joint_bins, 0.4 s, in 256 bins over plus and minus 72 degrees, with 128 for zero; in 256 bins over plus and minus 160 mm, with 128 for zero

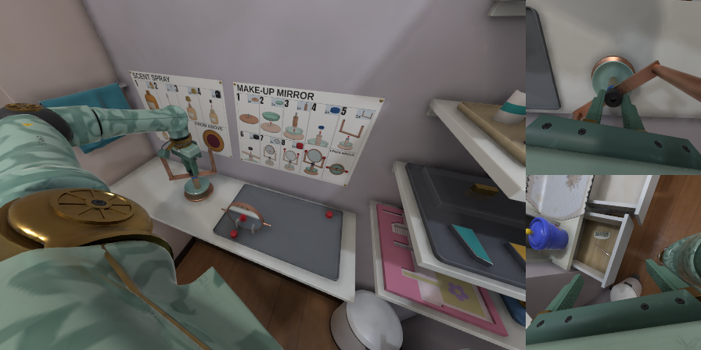R joints 109 22 -147 134 103 -88 86, 262 -271 954, -4 -54 -84, -75 57 -33, 110. L joints 50 97 -64 89 121 -86 -154, 316 619 1019, 1 0 -100, -15 99 0, 29. Torso joints 411. Base. Head 42 41. Camera 106 56 1457, 56 51 -65, 67 -74 0

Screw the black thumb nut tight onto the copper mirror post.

128 128 128 128 128 128 128 255 125 128 131 128 129 128 160 102 128 128 128 128 128 128
